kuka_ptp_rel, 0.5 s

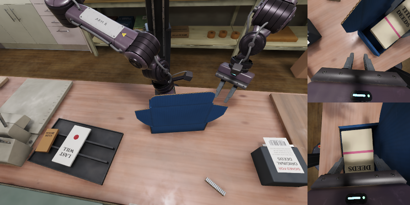R joints 68 24 -89 75 -61 -5 51, 525 -16 896, 3 34 -94, 100 -9 0, 90. L joints 77 48 -99 94 -52 -8 83, 539 164 926, 22 -26 -94, -76 -65 0, 30. Torso joints 831. Base. Camera 869 -117 1390, -60 2 -80, 12 99 -7

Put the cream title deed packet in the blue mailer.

R: PTP_REL {A1 -4.74, A2 -3.64, A3 -2.57, A4 -9.76, A5 6.12, A6 0.99, A7 -6.64}
R: GRIP(87.1)
